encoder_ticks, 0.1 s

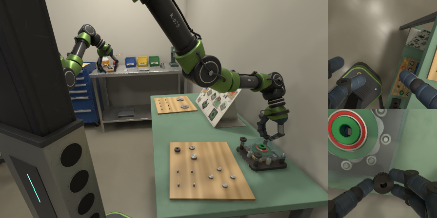R joints 44 28 53 -34 -81 -88, 445 -636 78, 8 8 -99, 66 75 12, 19, tips 0 -19 145, 12 17 146, -12 18 147. L joints 17 5 124 37 -97 127, 512 279 307, 18 3 -98, 66 -75 10, 57, tips 0 31 145, 12 -57 147, -12 -29 147. Torso joints 825. Base. Camera -345 -508 515, 82 40 -41, 42 -91 -3
2551,2371,2655,1665,1125,1051,19,0,-19,145,12,17,146,-12,18,147,2243,2101,3457,2474,947,3491,57,0,31,145,12,-57,147,-12,-29,147,825,0,0,2048

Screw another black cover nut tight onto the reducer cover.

2557,2450,2523,1720,970,1385,4,0,-7,141,12,9,143,-12,9,144,2242,2102,3457,2473,947,3491,57,0,31,145,12,-57,147,-12,-30,147,825,0,0,2048
